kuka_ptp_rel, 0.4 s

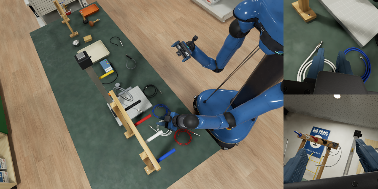R joints 25 -1 140 99 -48 92, 463 -213 310, 63 52 59, 26 -85 47, 94. L joints -6 33 98 26 -87 -18, 701 52 86, 59 -50 -64, -59 -80 9, 27. Torso joints 445. Camera 813 390 1091, -6 -48 -87, -93 34 -12

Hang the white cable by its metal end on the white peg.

L: PTP_REL {A1 0.86, A2 9.13, A3 -14.07, A4 0.78, A5 -7.36, A6 -13.50}
